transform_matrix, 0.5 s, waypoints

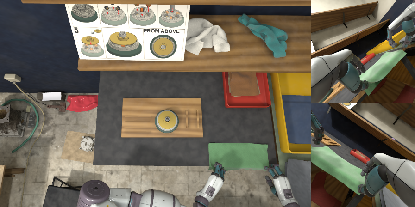R 511 -185 47, 45 12 -88, 85 23 47, 32, tips 21 32 153, 29 84 155, 6 84 154. L 471 73 46, 58 -19 -79, -75 25 -61, 31, tips 21 -33 153, 30 -84 155, 6 -84 154. Base. Camera 458 383 1209, 25 5 -97, 19 -98 0
right matrix: -0.262 0.854 0.449 0.511 0.965 0.230 0.125 -0.185 0.003 0.466 -0.885 0.047; gripper: 0.032; thumb: 0.021 0.032 0.153; index: 0.029 0.084 0.155; middle: 0.006 0.084 0.154
left matrix: -0.319 -0.752 0.577 0.471 -0.948 0.254 -0.193 0.073 -0.001 -0.608 -0.794 0.046; gripper: 0.031; thumb: 0.021 -0.033 0.153; index: 0.030 -0.084 0.155; middle: 0.006 -0.084 0.154
base: 0.000 0.000 0.000

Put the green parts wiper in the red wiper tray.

right matrix: -0.261 0.855 0.449 0.510 0.965 0.230 0.125 -0.185 0.004 0.466 -0.885 0.054; thumb: 0.021 0.032 0.154
left matrix: -0.318 -0.745 0.586 0.471 -0.948 0.251 -0.196 0.072 -0.001 -0.618 -0.786 0.053; gripper: 0.032; thumb: 0.021 -0.032 0.153; index: 0.030 -0.085 0.155
